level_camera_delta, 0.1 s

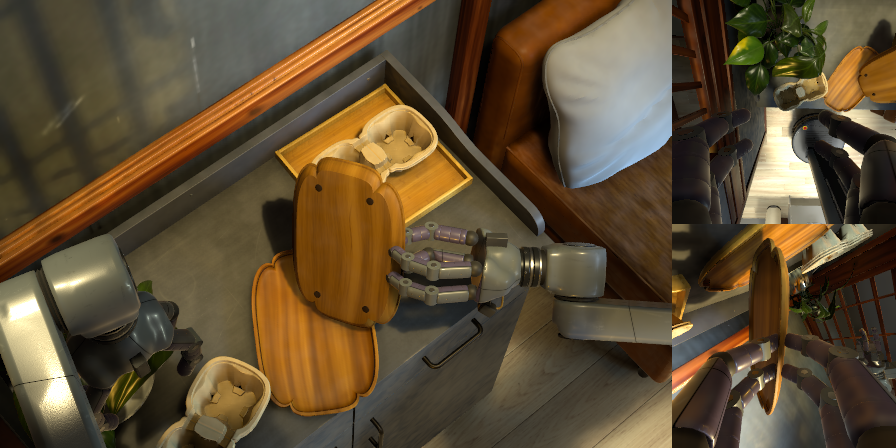R 91 1472 718, -100 -2 3, -2 -43 -90, 0, tips 22 -10 175, 22 9 175, -22 3 174, -22 -15 176. L -234 1236 452, 0 100 0, 78 0 62, 86, tips 22 53 176, 22 -52 176, -22 -52 176, -22 52 176. Camera 2431, 0 88 47, 100 0 0

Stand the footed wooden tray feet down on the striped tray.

R487497501515489493500t500517491i500471484m500477487r500531484 L500500500500500500499i500500500m500500500r500500500
